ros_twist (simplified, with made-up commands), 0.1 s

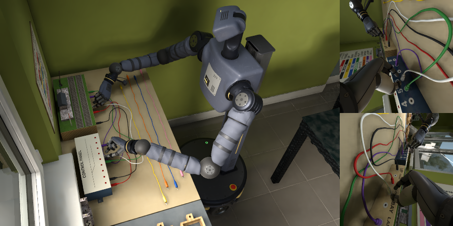R 648 -293 63, 79 -3 -61, 9 99 6, 5, tips 15 33 124, 16 62 126, 6 45 63, -10 43 56, -22 41 51. L 670 49 62, 79 -4 -61, 6 100 1, 5, tips 13 -34 123, 15 -63 126, 7 -45 63, -10 -43 56, -22 -42 51. Base. Camera 799 962 1413, -29 -59 -76, -92 39 5

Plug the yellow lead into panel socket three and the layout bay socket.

right_twist: {linear: {x: -0.104, y: -0.067, z: 0.095}, angular: {x: 0.07, y: 0.16, z: -0.57}}
right_gripper: {position: 0.008}
right_thumb: {thumb_x: 0.000, thumb_y: 0.000, thumb_z: 0.000}
right_index: {index_x: 0.000, index_y: 0.000, index_z: 0.000}
right_middle: {middle_x: 0.000, middle_y: 0.002, middle_z: 0.028}
right_ring: {ring_x: 0.000, ring_y: -0.003, ring_z: 0.019}
right_little: {little_x: 0.000, little_y: -0.001, little_z: 0.012}
left_twist: {linear: {x: -0.057, y: 0.080, z: 0.079}, angular: {x: -0.04, y: 0.17, z: 0.59}}
left_gripper: {position: 0.008}
left_thumb: {thumb_x: 0.000, thumb_y: 0.000, thumb_z: 0.000}
left_index: {index_x: 0.000, index_y: 0.000, index_z: 0.000}
left_middle: {middle_x: 0.000, middle_y: 0.012, middle_z: 0.011}
left_ring: {ring_x: 0.000, ring_y: 0.003, ring_z: 0.020}
left_little: {little_x: 0.005, little_y: 0.003, little_z: 0.009}
cmd_vel: {linear: {x: 0.000, y: 0.000}, angular: {z: 0.00}}
